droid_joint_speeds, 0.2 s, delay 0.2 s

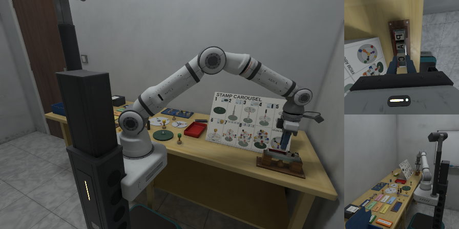R joints 64 46 70 0 65 22, 349 -593 122, 0 1 -100, -100 -7 0, 23. Torso joints 452. Base. Camera -461 -494 518, 81 46 -37, 50 -86 1

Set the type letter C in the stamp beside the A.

[0.02, 0.02, 0.03, 0.05, -0.10, -0.04, 1.00, 0.000, 0.000, 0.000, 0.00]
